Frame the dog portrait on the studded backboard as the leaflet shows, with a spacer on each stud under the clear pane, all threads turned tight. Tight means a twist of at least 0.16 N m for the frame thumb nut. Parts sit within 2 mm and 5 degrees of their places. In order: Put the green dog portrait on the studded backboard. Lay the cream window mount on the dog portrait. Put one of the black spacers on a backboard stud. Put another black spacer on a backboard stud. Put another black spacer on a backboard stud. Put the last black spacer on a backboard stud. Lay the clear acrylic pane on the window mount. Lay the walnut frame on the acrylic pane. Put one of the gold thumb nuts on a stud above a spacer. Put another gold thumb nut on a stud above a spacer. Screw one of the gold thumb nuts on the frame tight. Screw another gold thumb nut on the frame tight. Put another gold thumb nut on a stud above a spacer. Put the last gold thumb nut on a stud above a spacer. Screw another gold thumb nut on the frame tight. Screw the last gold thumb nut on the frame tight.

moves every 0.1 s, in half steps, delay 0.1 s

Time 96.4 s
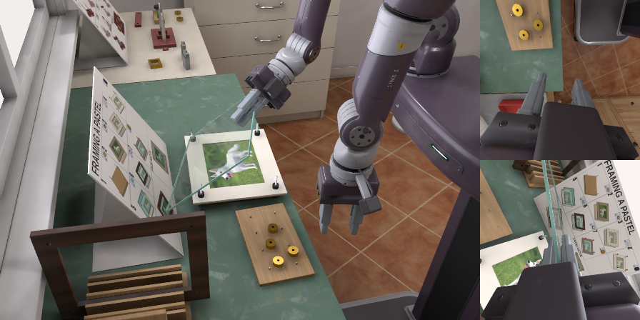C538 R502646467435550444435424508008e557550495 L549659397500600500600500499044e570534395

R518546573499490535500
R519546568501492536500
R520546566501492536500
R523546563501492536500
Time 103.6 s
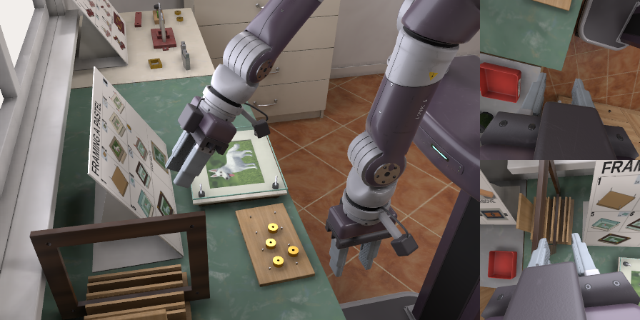C538 R476629397449582476463504593038e554546447 L550659375500600500596500528044e571534380

R508512446504528506500
R505508466503518505500
R504502487
R503498499500502500500
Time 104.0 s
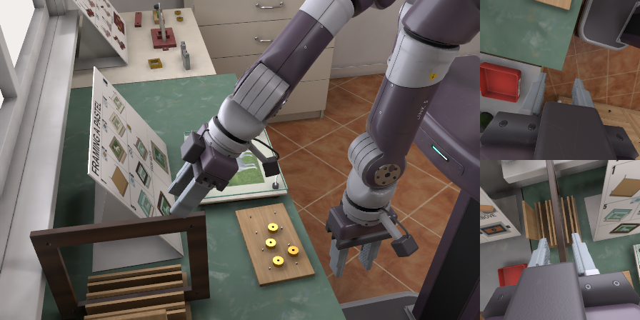C538 R477632385444582490482500598038e555556436 L550659375500600500596500528044e571534380

hold
hold
hold
R492516504
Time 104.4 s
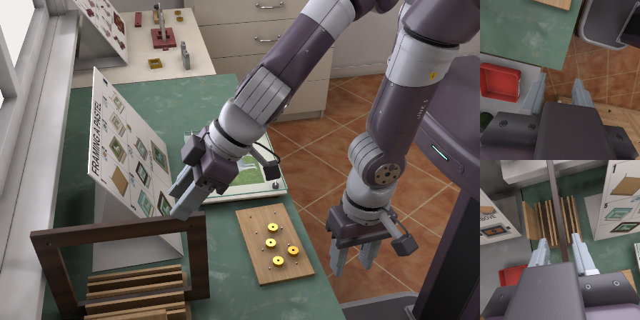C538 R477632385443582491483499599038e555556435 L550659375500600500596500528044e571534380

R482532504
R473542504
R470542501
R471542499
